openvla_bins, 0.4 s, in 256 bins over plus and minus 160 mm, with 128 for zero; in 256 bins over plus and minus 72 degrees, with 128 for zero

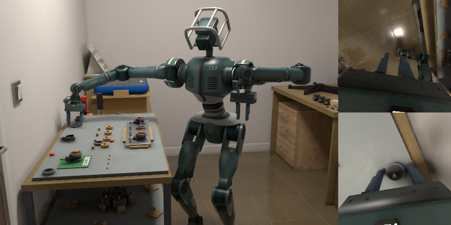R -558 67 2059, -3 100 -1, -99 -2 16, 66. L 340 22 1613, 2 97 25, -87 -11 48, 31. Base. Camera 585, -2 -97 -24

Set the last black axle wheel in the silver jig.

128 128 128 128 128 128 61 128 128 128 128 128 128 71 128 128 128
